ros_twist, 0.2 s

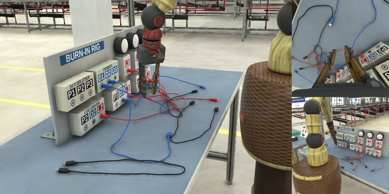R 568 15 164, 9 -19 -98, 92 38 1, 30. Camera 572 1162 558, 1 -94 -35, -100 1 -4

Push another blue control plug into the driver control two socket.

twist: {linear: {x: -0.141, y: 0.143, z: -0.138}, angular: {x: -0.04, y: -0.02, z: -1.07}}
gripper: {position: 0.030}
